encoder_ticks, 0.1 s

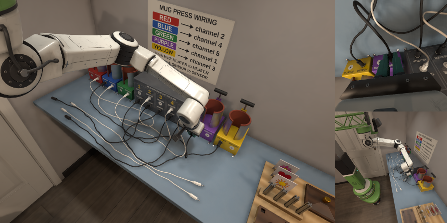R joints -10 76 110 89 -48 -69 -92, 791 -272 74, 42 -1 -91, 2 100 0, 14. Torso joints 527. Base. Camera 229 -443 736, 63 36 -69, 55 -83 8
1932,2908,3297,3063,1498,1257,1002,14,527,0,0,2048

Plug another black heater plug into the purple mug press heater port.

1944,2880,3300,3005,1510,1281,1011,0,528,0,0,2048
